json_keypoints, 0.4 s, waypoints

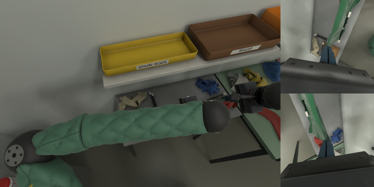R 619 -220 231, 48 1 -88, 88 2 48, 2. L 610 10 231, 48 2 -88, -87 -2 -48, 2. Base. Camera 417 211 748, 52 -9 -85, -21 -98 -3
{"right": {"points": [561.3, -221.3, 336.3, 609.1, -220.1, 225.7, 628.3, -219.5, 236.2]}, "left": {"points": [552.1, 7.7, 336.2, 600.5, 9.5, 225.9, 619.6, 9.9, 236.5]}, "base": [0.0, 0.0, 0.000]}

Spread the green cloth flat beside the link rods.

{"right": {"points": [594.4, -222.0, 295.0, 645.1, -220.6, 185.8, 662.5, -220.1, 195.7]}, "left": {"points": [586.5, 8.4, 294.8, 637.5, 10.4, 185.7, 654.8, 10.8, 195.7]}, "base": [-0.1, 0.0, 0.000]}
